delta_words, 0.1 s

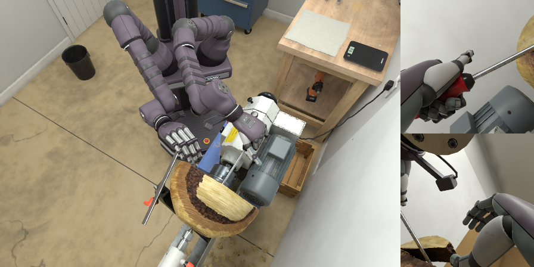R -43 749 320, 49 31 -81, 30 -94 -17, 58, tips 15 5 140, 21 79 140, 4 78 140, -12 79 136, -27 82 120. L 165 831 379, 34 92 -22, -68 39 62, 0, tips 70 -110 88, 21 -23 66, 5 -26 56, -11 -26 54, -26 -30 69. Camera 2053, -3 88 48, 100 3 0

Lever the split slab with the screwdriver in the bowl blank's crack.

R left 2 up 2 near 11 tipaway 4 ccw 5 tipleft 1 open 1t500500499i500500500m500500500r500501500l500500500 L left 11 up 19 tipaway 2 tipright 4t501501500i501497498m500497500r500499498l500498498
